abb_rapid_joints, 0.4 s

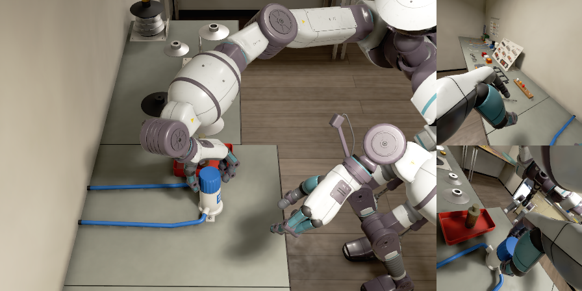R joints 143 -13 -120 41 -34 115 30, 755 178 115, -1 2 -100, -94 -34 0, 60, tips 21 18 153, 30 98 155, 6 98 154. L joints 93 90 -35 135 58 -80 120, 645 426 247, 61 -33 -72, -49 -87 0, 27, tips 21 -26 153, 22 -91 155, 9 -54 93. Torso joints 292. Camera 898 1057 1114, -13 -70 -70, -98 20 -1
T_ROB_R: MoveAbsJ [143.3,-13.2,-119.5,41.2,-34.2,115.0,30.2], vmax, fine, tool0;
T_ROB_R: g_MoveTo 60.0;
T_ROB_R: Set_thumb [20.9,17.9,153.0];
T_ROB_R: Set_index [30.0,98.2,154.9];
T_ROB_R: Set_middle [5.6,98.3,154.3];
T_ROB_L: MoveAbsJ [93.5,90.5,-35.3,134.8,57.5,-79.9,120.3], vmax, fine, tool0;
T_ROB_L: g_MoveTo 26.5;
T_ROB_L: Set_thumb [21.1,-25.5,153.1];
T_ROB_L: Set_index [21.7,-91.0,155.0];
T_ROB_L: Set_middle [8.9,-54.0,92.7];
Set_torso [292.0];

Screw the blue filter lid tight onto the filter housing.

T_ROB_R: MoveAbsJ [148.6,-15.7,-123.4,49.5,-48.5,114.6,-4.2], vmax, fine, tool0;
T_ROB_R: g_MoveTo 60.3;
T_ROB_R: Set_thumb [21.1,18.0,153.0];
T_ROB_R: Set_index [30.0,98.6,154.9];
T_ROB_R: Set_middle [5.6,98.2,154.3];
T_ROB_L: MoveAbsJ [93.6,90.4,-35.2,134.8,57.6,-80.0,120.3], vmax, fine, tool0;
T_ROB_L: g_MoveTo 26.1;
T_ROB_L: Set_thumb [21.3,-25.5,153.1];
T_ROB_L: Set_index [21.4,-91.0,154.9];
T_ROB_L: Set_middle [8.9,-54.0,92.8];
Set_torso [291.2];
